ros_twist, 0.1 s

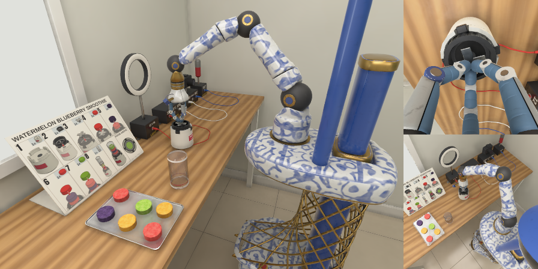R 544 70 139, 0 -1 -100, 84 -55 0, 2, tips 0 -8 147, 8 5 147, -8 5 147. Base. Camera 2 920 585, 40 -79 -47, -90 -44 -3

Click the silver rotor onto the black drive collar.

twist: {linear: {x: 0.000, y: 0.000, z: -0.021}, angular: {x: 0.00, y: 0.00, z: 0.00}}
gripper: {position: 0.000}
thumb: {thumb_x: 0.000, thumb_y: 0.049, thumb_z: -0.025}
index: {index_x: -0.063, index_y: -0.037, index_z: -0.038}
middle: {middle_x: 0.061, middle_y: -0.033, middle_z: -0.039}
cmd_vel: {linear: {x: 0.000, y: 0.000}, angular: {z: 0.00}}
